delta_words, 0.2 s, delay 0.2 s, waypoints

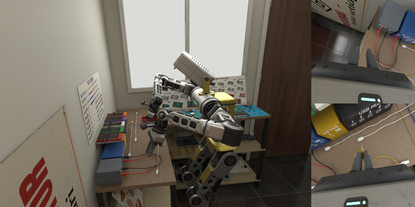R -108 607 1242, -47 88 8, 15 0 99, 9. L -64 534 779, -42 90 -9, -22 0 97, 21. Base. Camera 740, -2 34 94, 100 6 0

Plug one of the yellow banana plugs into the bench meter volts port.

R left 30 down 50 near 80 ccw 7 close 8 L left 1 B500500500
